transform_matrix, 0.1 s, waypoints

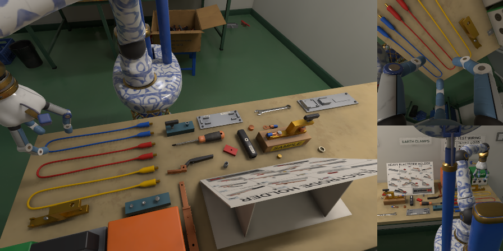R 484 -212 212, -1 0 -100, 34 -94 0, 60, tips 0 -41 147, 32 18 147, -32 18 147. Base. Camera 812 68 583, -61 14 -78, 22 98 1
matrix: 0.941 0.339 -0.015 0.484 0.339 -0.941 -0.004 -0.212 -0.015 -0.002 -1.000 0.212; gripper: 0.060; thumb: 0.000 -0.041 0.147; index: 0.032 0.018 0.147; middle: -0.032 0.018 0.147
base: 0.000 0.000 0.000

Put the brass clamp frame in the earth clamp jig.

matrix: 0.993 -0.116 -0.005 0.504 -0.116 -0.993 -0.003 -0.216 -0.004 0.004 -1.000 0.202; gripper: 0.055; thumb: 0.000 -0.037 0.146; index: 0.029 0.016 0.146; middle: -0.028 0.016 0.146
base: 0.000 0.000 0.001
